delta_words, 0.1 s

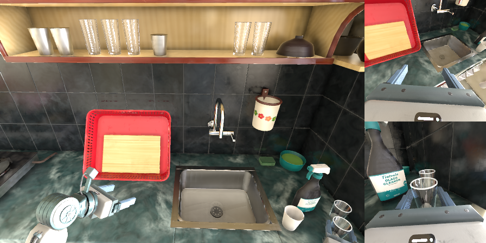R 641 750 455, 52 7 85, 85 0 -53, 63. L -209 526 435, 43 57 70, 85 1 -52, 92. Head 2 29. Camera 960, 0 49 87, 100 0 0

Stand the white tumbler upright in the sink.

R right 0 close 3 L right 0
